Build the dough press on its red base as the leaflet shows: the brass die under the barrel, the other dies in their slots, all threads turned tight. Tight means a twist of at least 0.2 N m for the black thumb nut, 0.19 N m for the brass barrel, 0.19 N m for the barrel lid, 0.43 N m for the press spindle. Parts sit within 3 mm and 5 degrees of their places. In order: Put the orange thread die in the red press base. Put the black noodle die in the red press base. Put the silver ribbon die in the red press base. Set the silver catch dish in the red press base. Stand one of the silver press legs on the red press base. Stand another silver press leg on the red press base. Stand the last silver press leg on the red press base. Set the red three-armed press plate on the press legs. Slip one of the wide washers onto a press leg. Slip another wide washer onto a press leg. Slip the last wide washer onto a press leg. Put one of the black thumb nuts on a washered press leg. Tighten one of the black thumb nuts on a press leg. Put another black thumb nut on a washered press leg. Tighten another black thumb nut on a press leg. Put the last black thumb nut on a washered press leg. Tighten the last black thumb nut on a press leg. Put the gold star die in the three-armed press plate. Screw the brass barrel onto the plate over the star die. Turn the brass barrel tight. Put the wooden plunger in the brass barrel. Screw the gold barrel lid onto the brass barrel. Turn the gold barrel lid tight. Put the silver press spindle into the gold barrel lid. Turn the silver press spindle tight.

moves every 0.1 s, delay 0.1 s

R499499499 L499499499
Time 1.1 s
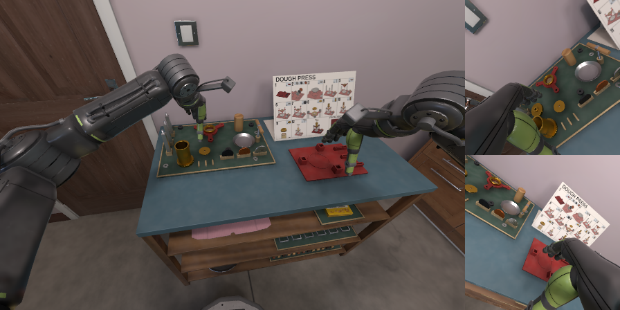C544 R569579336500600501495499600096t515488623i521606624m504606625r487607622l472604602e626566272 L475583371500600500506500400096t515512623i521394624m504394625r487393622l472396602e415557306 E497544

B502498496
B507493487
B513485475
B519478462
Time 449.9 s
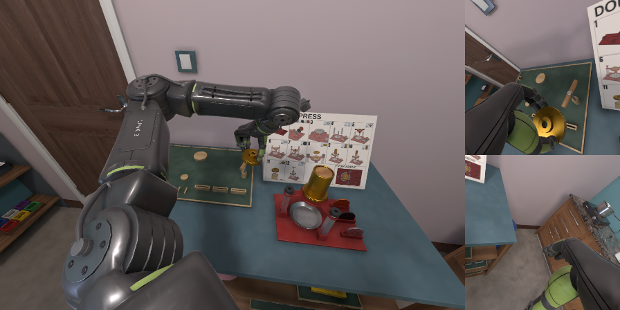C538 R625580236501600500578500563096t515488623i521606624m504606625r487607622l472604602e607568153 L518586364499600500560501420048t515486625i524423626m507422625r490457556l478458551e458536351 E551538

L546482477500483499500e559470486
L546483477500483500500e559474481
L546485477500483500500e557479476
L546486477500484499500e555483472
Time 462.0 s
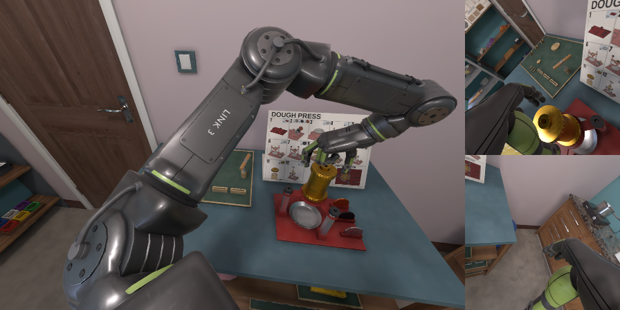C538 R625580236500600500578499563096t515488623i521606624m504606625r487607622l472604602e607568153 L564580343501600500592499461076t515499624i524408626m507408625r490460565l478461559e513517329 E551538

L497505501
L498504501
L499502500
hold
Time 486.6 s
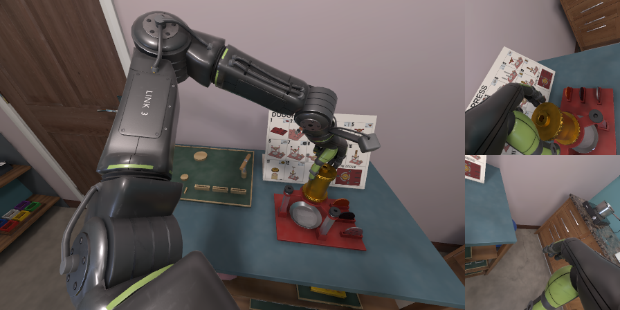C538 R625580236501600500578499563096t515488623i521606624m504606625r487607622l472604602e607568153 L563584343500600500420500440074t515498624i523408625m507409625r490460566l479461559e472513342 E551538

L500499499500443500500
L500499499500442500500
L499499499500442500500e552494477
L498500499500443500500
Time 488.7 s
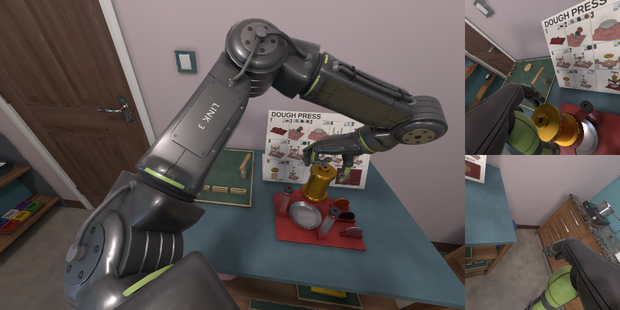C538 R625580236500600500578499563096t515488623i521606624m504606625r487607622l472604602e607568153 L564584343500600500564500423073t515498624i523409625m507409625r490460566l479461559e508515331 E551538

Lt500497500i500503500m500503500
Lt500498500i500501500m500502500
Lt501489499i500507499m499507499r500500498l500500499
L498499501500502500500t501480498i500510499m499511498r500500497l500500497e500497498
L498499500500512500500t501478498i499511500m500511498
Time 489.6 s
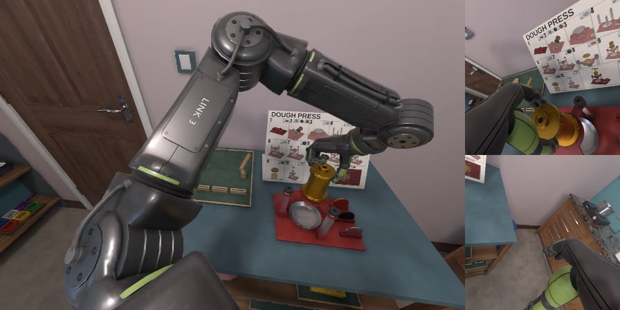C538 R625581236500600500578500563096t515488623i521606624m504606625r487607622l472604602e607568153 L563584343499600500532500405058t516491624i524418625m506417625r490460562l479460555e500512334 E551538

L498498500500557500500e451508522
L498499500500557500500t499477497r500499497l500500498
L498499500500557500500e451522520
L498498500500551499500
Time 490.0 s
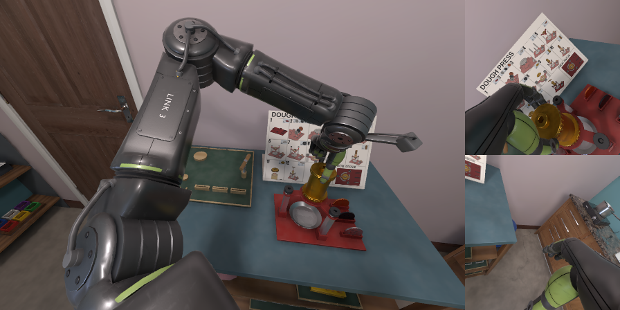C538 R625580236500600500578499563096t515488623i521606624m504606625r487607622l472604602e607568153 L564584343499600500448500415058t516491624i524417625m506417625r491460559l479460553e480516343 E551538

L498498501500544499500t498477497i499511499m501511498r499499498l500499499
L498498501499541500500
L499498501499540500500e487527511
L499498501499540499500m500512498r500498499l500499499e494530511
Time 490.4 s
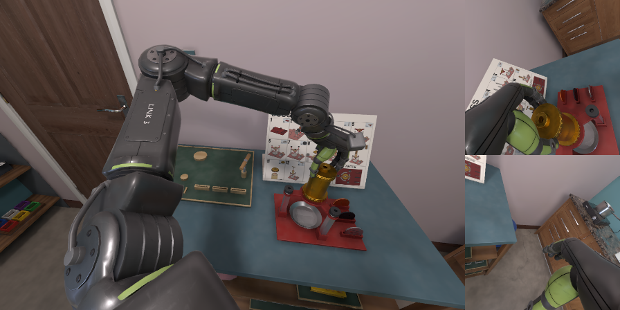C538 R625580236500600500578499563096t515488623i521606624m504606625r487607622l472604602e607568153 L564584342499600501405499470058t516490624i524417625m506416625r490459556l479459552e466525349 E551538

L498498502499540500500
L498499502499540500500
L499499501499541500500
L499499501500544500500
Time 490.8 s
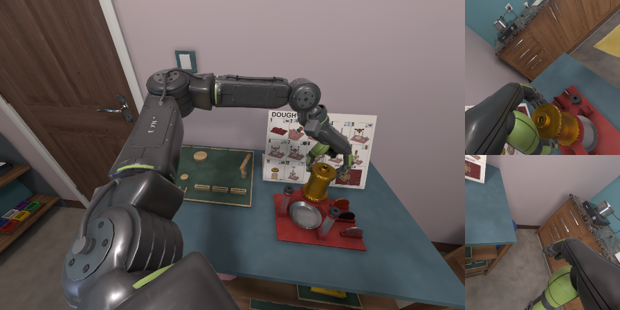C538 R625580236501600500578499563096t515488623i521606624m504606625r487607622l472604602e607568153 L564584343500600501405500530058t516490624i524417625m506416625r490457556l478458551e466537353 E551538

L499499502500550501500
L499499502499554501500e549508496
L499499501499556501500
L499499501499551501500
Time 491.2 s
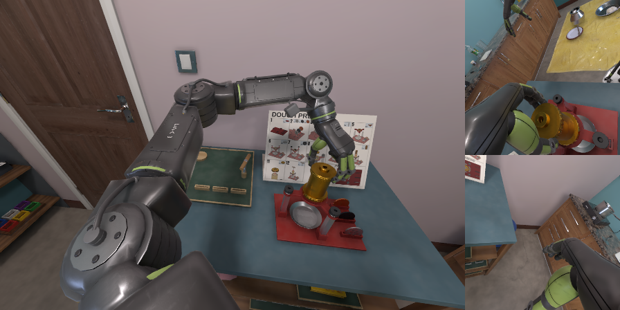C538 R625580236501600500578499563096t515488623i521606624m504606625r487607622l472604602e607568153 L564584343500600501450499586058t516490625i524416625m506416625r490457556l478458551e482542353 E551538

L499499500499538501500e540499487
L498499500500528501500t493479497i499513499
L498499500500524501500
L499499500500519501500t490479497
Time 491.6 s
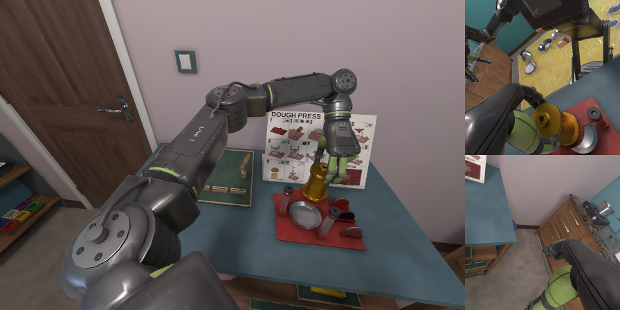C538 R625580236500600500578499563096t515488623i521606624m504606625r487607622l472604602e607568153 L563584343501600500507500600058t520489625i523416625m506416625r490457556l478458551e498543349 E551538

L499499500500511501500
Lt488479496m502512497
hold
hold
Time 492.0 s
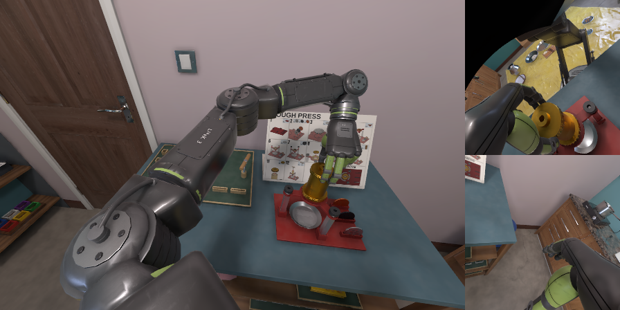C538 R625580236500600500578499563096t515488623i521606624m504606625r487607622l472604602e607568153 L564584343501600500524500597058t516489625i523415625m505417625r490457556l478458551e503543347 E551538

Lt496488499i500508500m501506499
Lt500499500i500501500m500501500
Lt501502500i500498500m500498500
Lt501504500i500496500m500496500
Lt500508500i500493500m500493500r500501502l500501501
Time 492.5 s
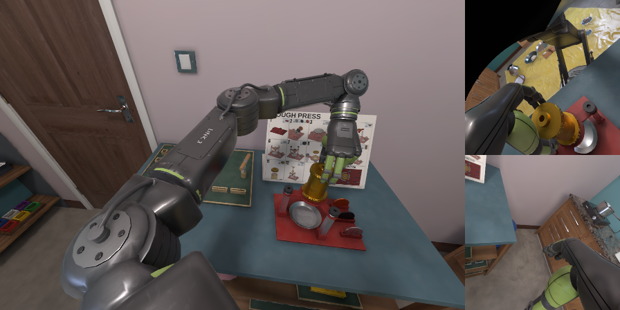C538 R625580236500600500578499563096t515488623i521606624m504606625r487607622l472604602e607568153 L564584343500600500524500597062t515491624i523413625m505415625r490457556l478458551e503543346 E551538

Li501493500m501493500r500502504l500502504
Lt499504500i501498500m501496500r500503505l501503504
Lr500501506l501501505
Lm500501500
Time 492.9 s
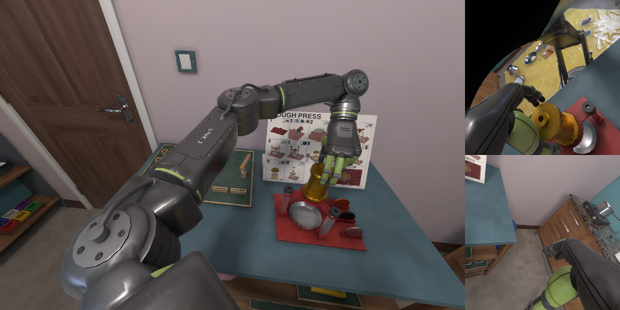C538 R625580236501600500578499563096t515488623i521606624m504606625r487607622l472604602e607568153 L564584343500600500525500597075t515498624i523407625m506408625r490460560l478461555e503543346 E551538

L498499498r500500504l500500503
hold
Lr500500502l500500502
hold
L499499500r500500501
L499492500t500488500i500512500m500512500
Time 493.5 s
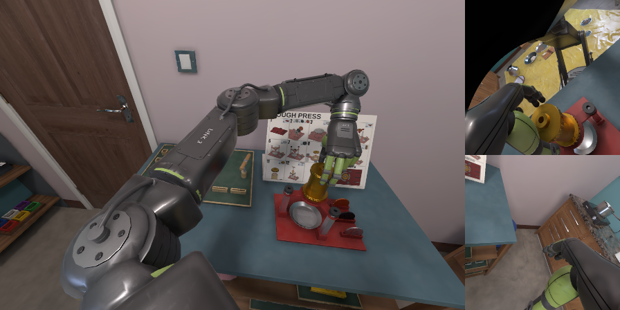C538 R625580236500600500578499563096t515488623i521606624m504606625r487607622l472604602e607568153 L563584342500600500525500597075t515498624i524408625m506409625r490459565l478461559e503543346 E551538

L499479500
L494471504500497500500t500489500i500511500m500512500
L487471511500491500500t500491500i500505500m500505500
L477482521500483500500t500498500i500505500m500505500e473492510
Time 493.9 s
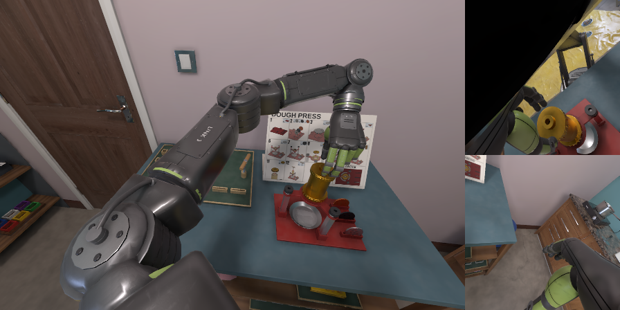C538 R625580236500600500578500563096t515488623i521606624m504606625r487607622l472604602e607568153 L563577343500600500523500597052t515487625i524420625m506420625r490460566l478461559e503540346 E551538

L467497531500476500500t500498500i500505500m500504500e456497515
L462510536500470500500t500501500i500501500m500501500
L462516537500467499500t500493499i500503499m500503499r500500499
L463520536500466500500t500497500i500501500m500501500r499500500
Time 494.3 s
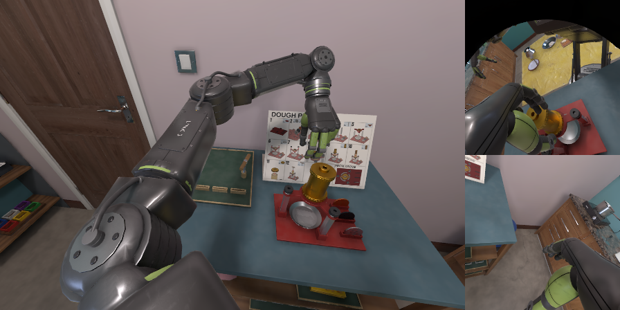C538 R625580236500600500578499563096t515488623i521606624m504606625r487607622l472604602e607568153 L551574355500600500488500599043t515484625i524425625m506425625r490460566l478461559e485539352 E551538

L465522534500465500500t501493499i500504499m500504499r500500499
L466525533501464500500t500501500i500500501m500499500r500500501e447512500
L466526532501465500500t500501500i500499500e450511496
L466526531500466499500e455512494
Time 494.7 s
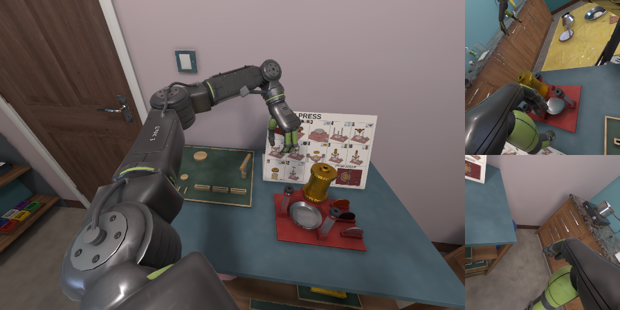C538 R625580236501600500578499563096t515488623i521606624m504606625r487607622l472604602e607568153 L535585371500600500439500579035t515478624i524428625m506428625r490460565l478461559e461546354 E551538

L467528531500466499500
L468530531501467500500
L469532530501470500500
L475530524500476500500
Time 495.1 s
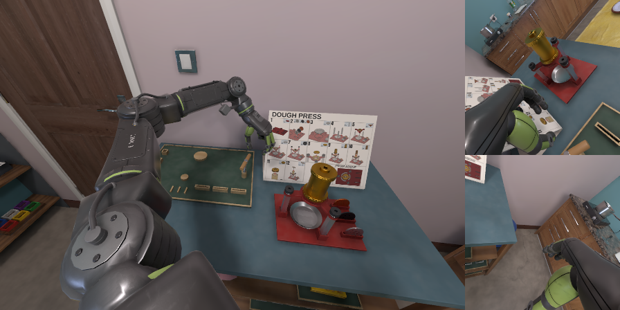C538 R625580236501600500578499563096t515488623i521606624m504606625r487607622l472604602e608568153 L521598385500600500408500538039t515480624i524426625m506426625r490460566l478461559e443551350 E551538

L483526515500485500500
L491518508501493500500
L496507502
hold
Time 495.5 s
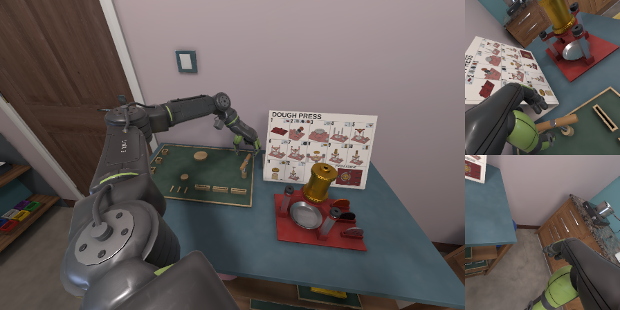C538 R626580236501600500578499563096t515488623i521606624m504606625r487607622l472604602e608568153 L513610393500600499401500513039t515480624i524426625m506426625r490460566l478461559e437555348 E551538

hold
hold
hold
L500499499
L501498499
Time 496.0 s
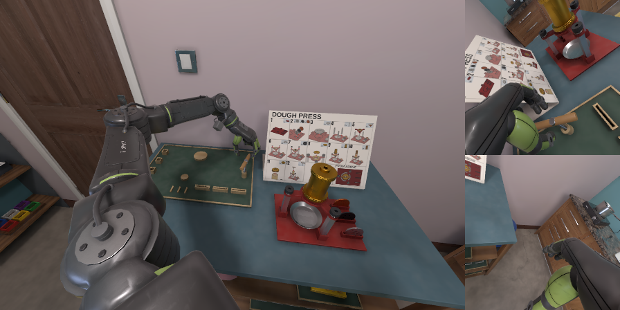C538 R626580236501600500578499563096t515488623i521606624m504606625r487607622l472604602e608568153 L513610393500600500401500513039t515480624i524426625m506426625r490460566l478461559e437555348 E551538

hold
L501498499
hold
hold
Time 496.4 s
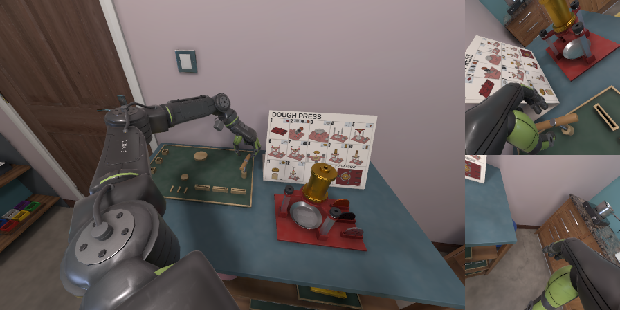C538 R626580236501600500578499563096t515488623i521606624m504606625r487607622l472604602e608568153 L514610393500600500401500513039t515480624i524426625m506426625r490460566l478461559e437555348 E551538

L500501498500506500500t500495500i500504500m500504500
L500504498500512500500
L501505498500514500500i500504500m500504500
L501504498500514500500t500496500i500504500m500504500
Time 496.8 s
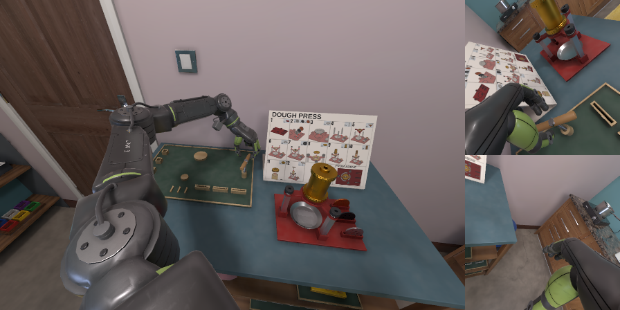C538 R626580236501600500578499563096t515488623i521606624m504606625r487607622l472604602e608568153 L514611393500600500403500525031t515476624i524429625m506429625r490460566l478461559e439555349 E551538

L501506498500512500500i500504500m500504500
L500509498500508500500t500497500i500504500m500504500
L500513498500504500500t500496500i500504500m500504500e505501502
L499513499i500504500m500504500e503501501
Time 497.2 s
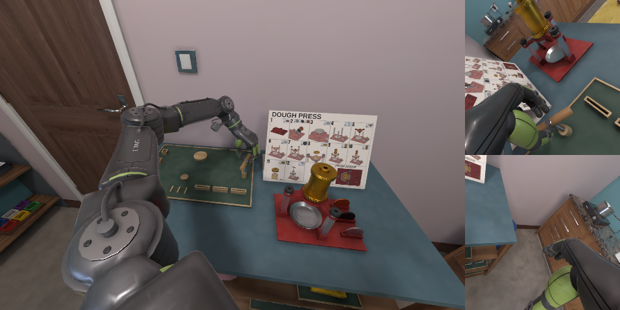C538 R625580236501600500578499563096t515488623i521606624m504606625r487607622l472604602e607568153 L514615393500600500408500539023t515472624i524434625m506434625r490460566l478461559e444556351 E551538

L499508499t500496500i500504500m500504500e501501501
Lt500496500i500504500m500504500e500501500
Li500504500m500504500
L500498499t500496500i500504500m500504500
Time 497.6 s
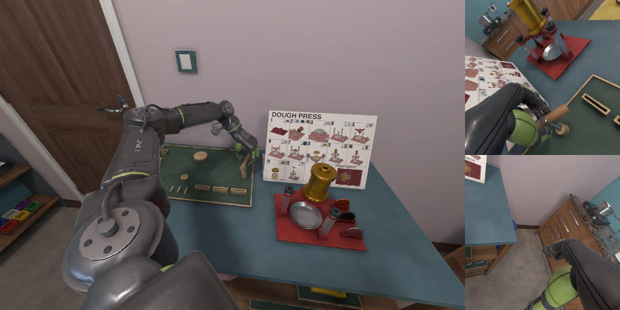C538 R625580236501600500578499563096t515488623i521606624m504606625r487607622l472604602e607568153 L514618393500600500408500540014t515468624i524439625m506439625r490460566l478461559e445557351 E551538

Lt500499500i500501500m501500500
Lt501490497i499503499m500503498r500500498l501500499
Lt502482493i499507497m499507496r500500497l501500497
Lt502477491i498510496m499510495
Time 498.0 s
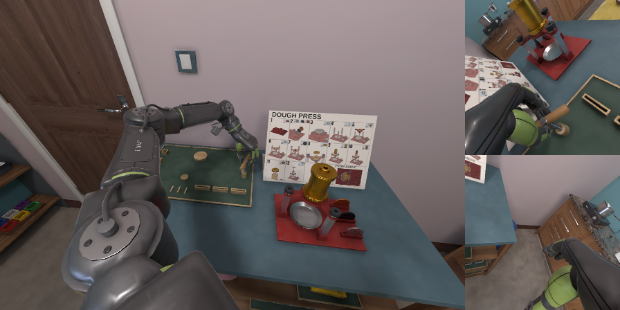C538 R625580236501600500578499563096t515488623i521606624m504606625r487607622l472604602e607568153 L514618393500600500408500540012t516467624i524440625m507440625r490460565l479461559e445557351 E551538

Lt502479492i498511496r500500497l500500497
Lm500510496r500500497
Ll500500498
Lr500500497l501499498
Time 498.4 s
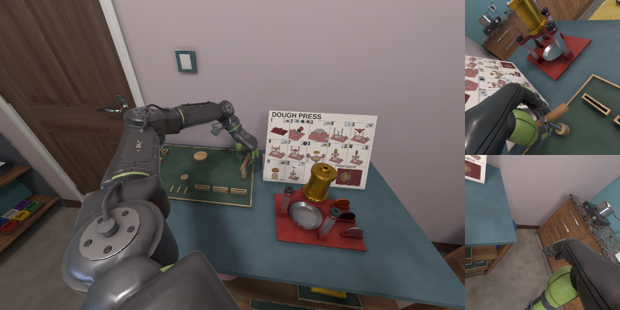C538 R625580236501600500578499563096t515488623i521606624m504606625r487607622l472604602e607568153 L514618393500600500408500540010t516466624i523440625m507440625r490460562l479460555e445557351 E551538

L500496499
L500486499r500499497l500499498
L500474499500499500500
L504462498500494500500
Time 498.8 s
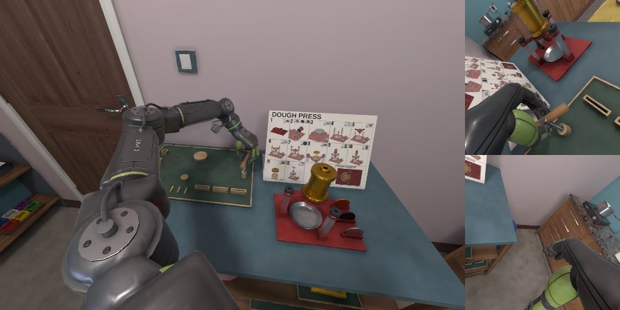C538 R625580236501600500578499563096t515488623i521606624m504606625r487607622l472604602e607568153 L514615393500600500408500539010t516466624i523440625m507440625r490459559l479459553e445556351 E551538

L509456496500488500500r500499498l500499498
L518455493501479500500
L525457490501470500500e490487495
L528459488500465500500t501480492r499499499
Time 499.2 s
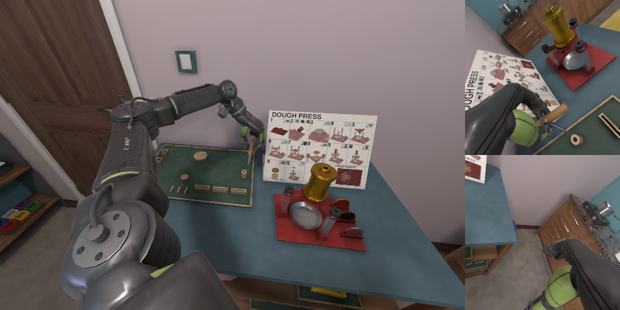C538 R625580236501600500578499563096t515488623i521606624m504606625r487607622l472604602e608568153 L520597391500600500401500516010t516466624i523440625m507440625r490458556l478458551e441552350 E551538

L529462485500464499500
L530464483500463499500
L530466481500463499500
L529467479500462500500
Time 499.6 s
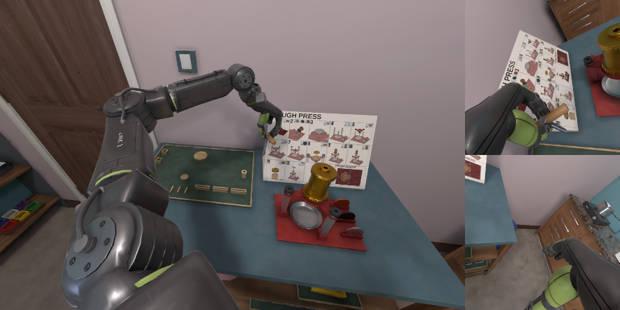C538 R626580236501600500578499563096t515488623i521606624m504606625r487607622l472604602e608568153 L533581385500600500408500462010t515465624i523440625m507440625r490458556l478458551e441547349 E551538

L529467477499460500500e532471504
L528467475500459499500e540466502
L528467472500458500500e549462498
L527469469500459500500e557461493
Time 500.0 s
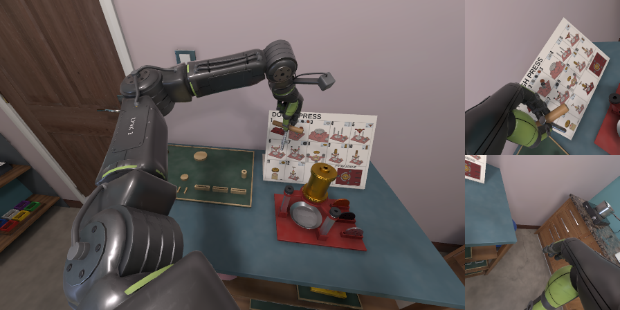C538 R625580236501600500578499563096t515488623i521606624m504606625r487607622l472604602e607568153 L545567375500600500446500416010t515465624i523440625m507440625r490458556l478458551e454535350 E551538

L526470467500459500500e561463487
L525473464499460500500e562466480
L523476461499462500500e560462469
L520482459500465501500e552460461
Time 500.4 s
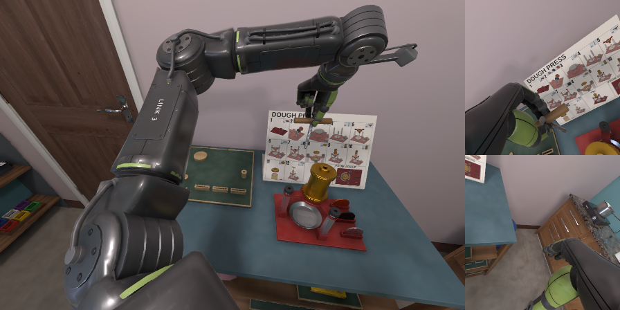C538 R625580236501600500578500563096t515488623i521606624m504606625r487607622l472604602e607568153 L557555360500600500503500400010t515465624i523440625m507440625r490458556l478458551e478519345 E551538

L516488459500469500500e545465458
L510500468499477500500e531477466
L504511482499487500500e518491482
L500512493500495500500
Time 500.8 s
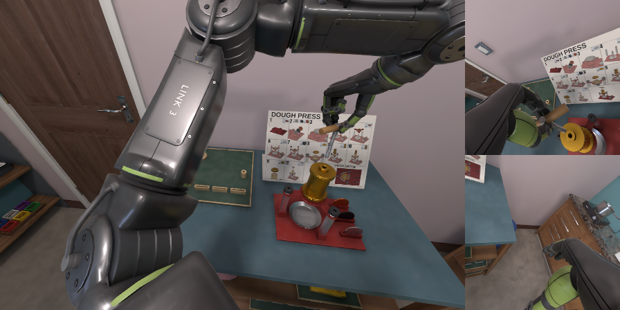C538 R625581236500600500578499563096t515488623i521606624m504606625r487607622l472604602e607568154 L563552345500600500543501410010t515465624i523440625m507440625r490458556l478458551e497504329 E551538

L498507499
L498501500499500500500
hold
hold
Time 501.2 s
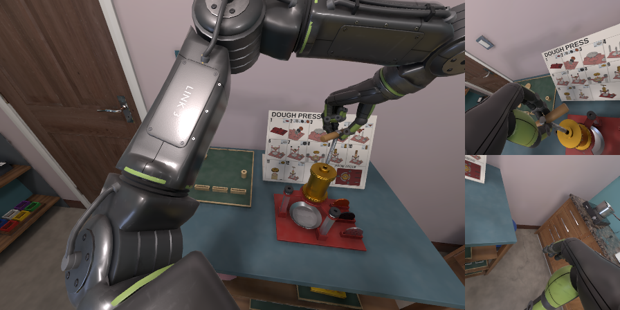C538 R625580236501600500578499563096t515488623i521606624m504606625r487607622l472604602e607568153 L564555344500600500545500411010t515465624i523440625m507440625r490458556l478458551e499504328 E551538

hold
hold
L498500502t502480493m499511495r500499500
hold
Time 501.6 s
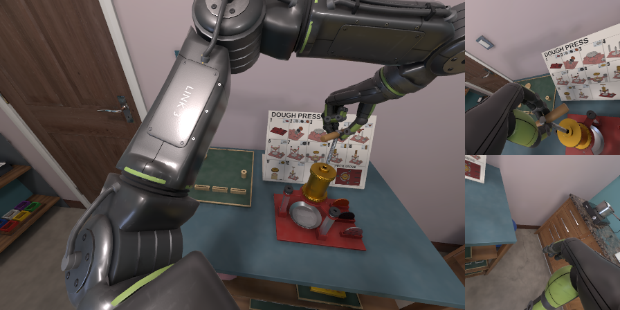C538 R625580236500600500578499563096t515488623i521606624m504606625r487607622l472604602e607568153 L564555344500600500545500411010t515465624i523440625m507440625r490458556l478458551e499504328 E551538

L497499501
hold
hold
L499500496503500500500
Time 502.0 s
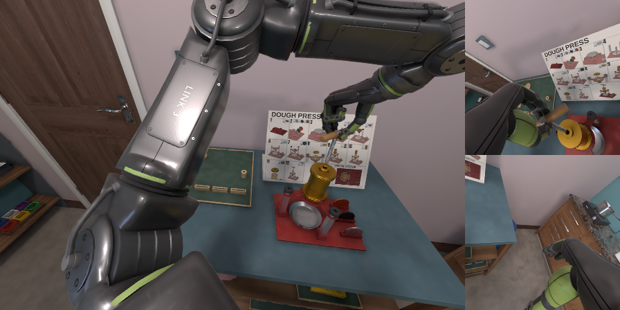C538 R625580236500600500578499563096t515488623i521606624m504606625r487607622l472604602e607568153 L563555344500600500545500411010t515466624i523440625m507440625r490457556l478458551e499504328 E551538

L499501494506500500500
L499501495
hold
hold
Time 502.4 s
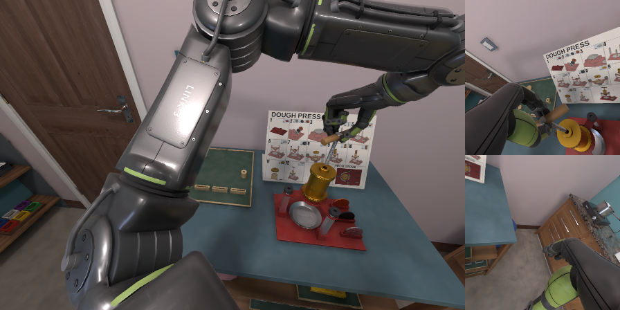C538 R625580236500600500578499563096t515488623i521606624m504606625r487607622l472604602e607568153 L563556343499600505545505411010t515466624i523440625m507440625r490457556l478458551e499504327 E551538

hold
hold
hold
L499501500
L499506500
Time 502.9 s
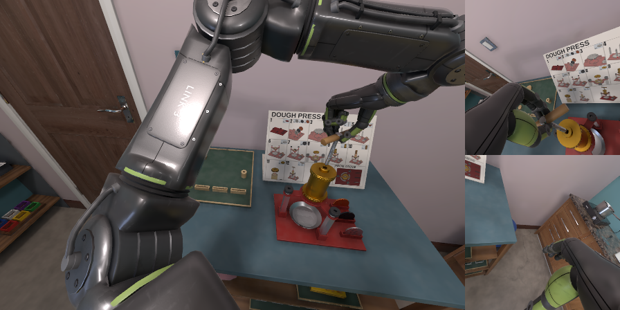C538 R625580236500600500578499563096t515488623i521606624m504606625r487607622l472604602e607568153 L564556343499600505545505411010t515466624i523440625m507440625r490457556l478458551e500504327 E551538

L498510500500502500500
L498507501500512500500
L498501501500525499500
L498500500500541499500e464501517
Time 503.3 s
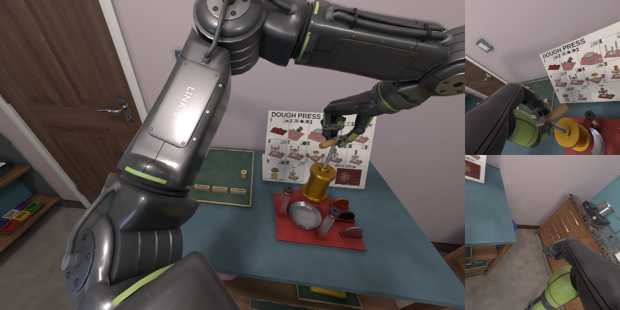C538 R625581236500600500578500563096t515488623i521606624m504606625r487607622l472604602e607568153 L564559343499600505538505408010t516466624i523440625m506441624r490457556l478458551e498505329 E551538

L499500500500553500500
L499500500500558500500t499479492m499508496e449517527
L499500500499558500500
L499500499500555500500
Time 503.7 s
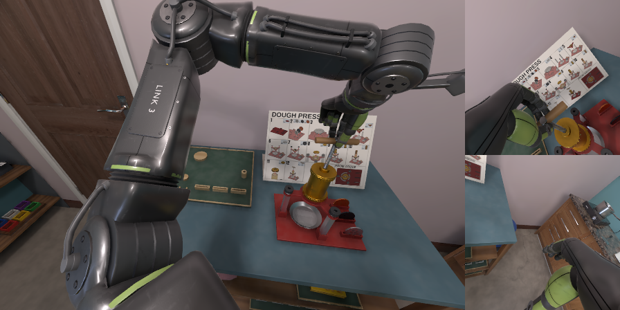C538 R625580236501600500578499563096t515488623i521606624m504606625r487607622l472604602e607568153 L564559343503600504466505406010t517466624i523440625m506442624r490457556l478458551e480508338 E551538

L498500499500552500500e465530519
L498500500500549500500
L499500500500547499500
L499500500500544499500e497530513
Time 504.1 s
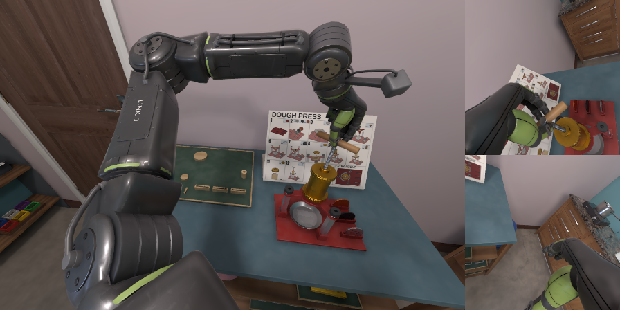C538 R625580236500600500578499563096t515488623i521606624m504606625r487607622l472604602e607568153 L564560342504600500409504459010t517466624i523440625m506442624r490457556l478458551e465521347 E551538

L499500500500540500500
L499500500500534500500t498480493m500508497
L499499499500520500500
hold
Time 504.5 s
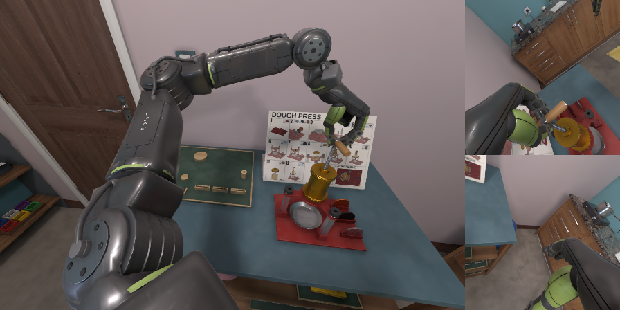C538 R625581236501600500578499563096t515488623i521606624m504606625r487607622l472604602e607568153 L564560342504600498402505517010t517466624i523440625m506442624r490457556l478458551e466532351 E551538

L499500499500501500500
hold
Lt498485495i499508497m500506497
Lt499496499i500502499m500502499
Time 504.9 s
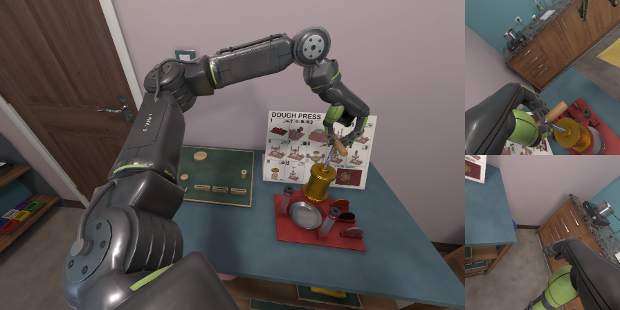C538 R625581236501600500578499563096t515488623i521606624m504606625r487607622l472604602e607568153 L564560342504600497403505523010t517466624i523440625m506442625r490457556l478458551e466532351 E551538

Lt500501500i500499500m500499500
Lt500503500i500497500m500497500
Lt500505500i500495500m500494500
Lt499515500i500487500m500487500r500500503l500501501
Lt499527500i500473500m500474501r500501504l501502505
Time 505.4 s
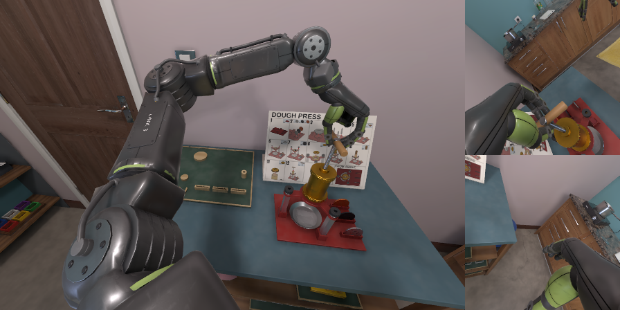C538 R625581236501600500578499563096t515488623i521606624m504606625r487607622l472604602e607568153 L564560342504600497403505523017t517469624i523436625m506438625r490457556l478458551e466532351 E551538

Lt499535500i500467501m500469502r500502507l500502504
Lt500527499i500470499m500469500r500501504l501502504
Lm500480499r500500503l500501505
Lt500507498r500500502
